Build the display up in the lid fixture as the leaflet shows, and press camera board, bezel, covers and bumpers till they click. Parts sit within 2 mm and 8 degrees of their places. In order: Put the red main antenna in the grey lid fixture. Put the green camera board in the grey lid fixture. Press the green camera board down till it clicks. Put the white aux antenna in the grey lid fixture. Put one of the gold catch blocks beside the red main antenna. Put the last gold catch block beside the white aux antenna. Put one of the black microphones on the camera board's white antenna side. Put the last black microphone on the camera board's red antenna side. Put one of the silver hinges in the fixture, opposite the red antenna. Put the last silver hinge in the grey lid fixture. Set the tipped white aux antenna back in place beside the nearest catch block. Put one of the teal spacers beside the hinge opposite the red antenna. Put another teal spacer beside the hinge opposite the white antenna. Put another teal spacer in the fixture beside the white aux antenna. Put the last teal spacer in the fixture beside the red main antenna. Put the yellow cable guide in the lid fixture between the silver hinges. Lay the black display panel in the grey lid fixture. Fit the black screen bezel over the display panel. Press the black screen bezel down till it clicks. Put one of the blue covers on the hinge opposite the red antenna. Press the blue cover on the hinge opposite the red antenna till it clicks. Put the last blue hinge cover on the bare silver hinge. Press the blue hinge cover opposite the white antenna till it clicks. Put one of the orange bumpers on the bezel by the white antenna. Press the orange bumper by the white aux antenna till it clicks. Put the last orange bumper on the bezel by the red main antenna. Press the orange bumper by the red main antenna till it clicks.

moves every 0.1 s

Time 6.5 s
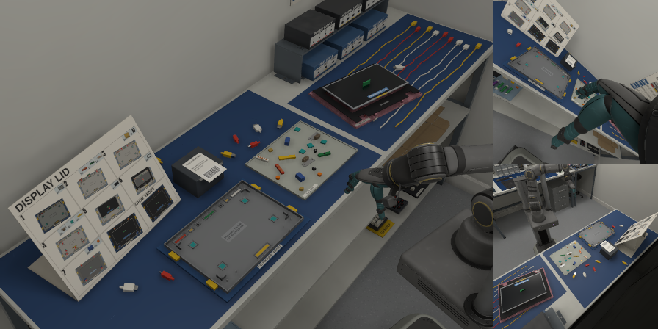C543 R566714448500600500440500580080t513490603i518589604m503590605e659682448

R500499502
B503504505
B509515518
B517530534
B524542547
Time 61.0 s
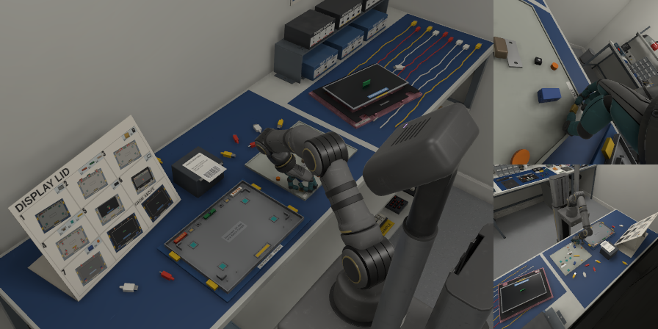C543 R542792532500600500597500474009t514524590i515556591m505536562e546703476

hold
Ri501495500
Ri501495500
Rt500498499i500498499
Rt500501498i500497498m501500498
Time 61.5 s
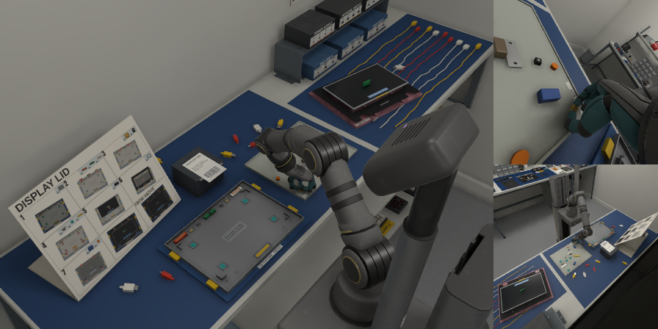C543 R543792532500600500597500474004t514527591i515551592m505536562e546703476

Rt501504497i501496497m501500497
hold
Rt501506498i501495498m500500497
Rm500500497
hold
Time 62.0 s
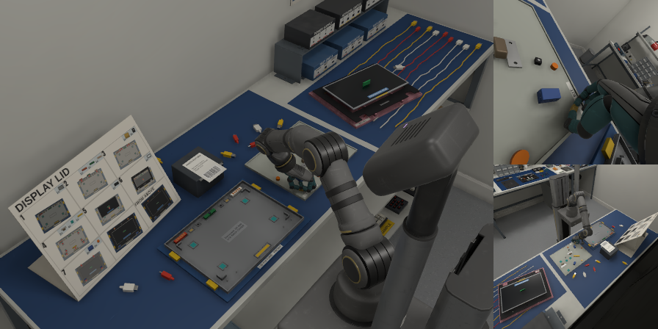C543 R542792532500600500597500474003t515527590i515550591m506536558e546703476

Ri501494497m500500497
hold
hold
R500496500m500500498
R499491500
R495484498500498500500
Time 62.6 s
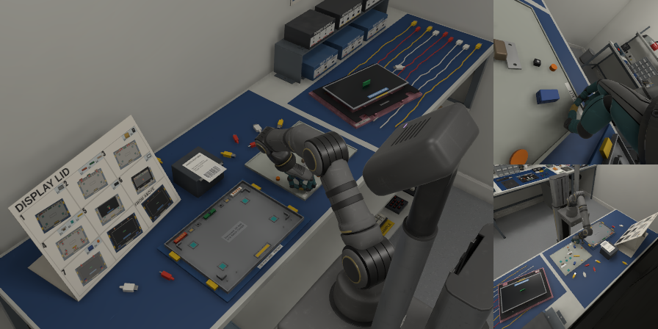C543 R542790532500600500597500474003t515527590i516550591m506536554e546703476

R488478494500495500500m500501499
R473476487500489500500
R459476480500484500500
R445483473500478500500e488488480
R437490469499475499500e485492481
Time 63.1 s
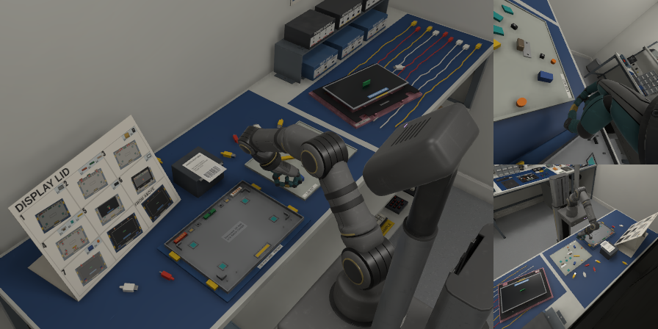C543 R528781525500600501600500494003t515527590i516550591m506537553e544698469

R432496467499473499500e482497483
R431498466500473500500
R430500466500473500500
R430500465500473500500
R431500466500472500500
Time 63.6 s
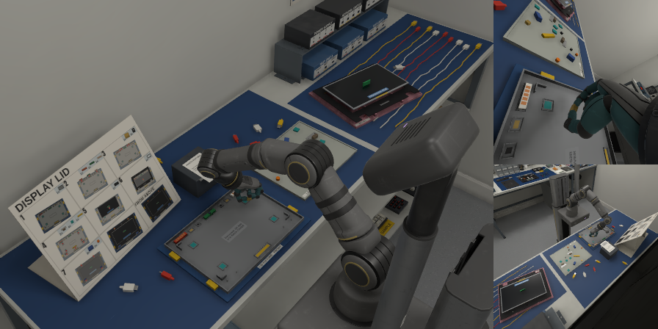C543 R500781510501600500595499532003t515527590i516550591m506537553e535698462

R431500466499472501500
R431500466500472501500
R431500466500473500500
R436502468500475500500
R443504472500478500500e477523490
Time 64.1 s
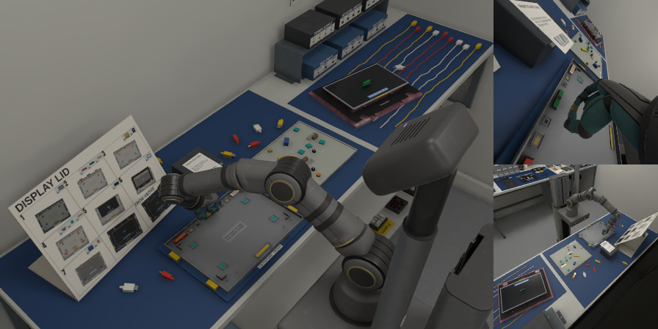C543 R471781496501600500575499566003t515527590i516550591m506537553e524705455

R458508479500483501500
R471512486500488501500
R485513493
R494511498
hold
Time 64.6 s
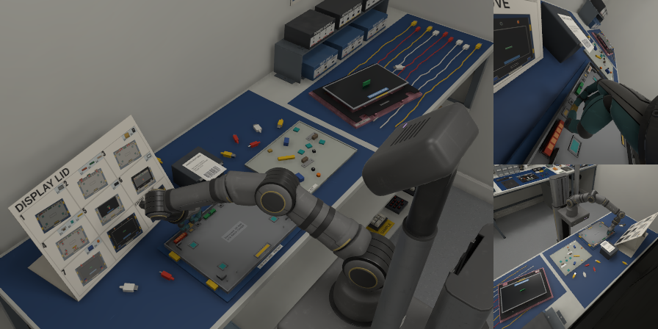C543 R462786491500600500566499575003t515527590i516550591m506537553e518711453

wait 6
R501500501
hold
hold
R501502501
R501505500
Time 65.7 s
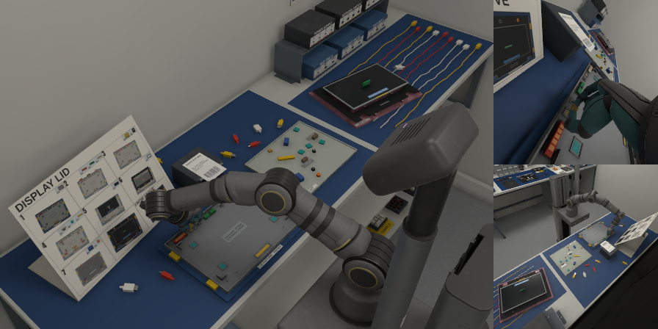C543 R462786491500600500566500575003t515527590i516550591m506537553e518712454

R501508500
R501509500
R501507500
hold
hold
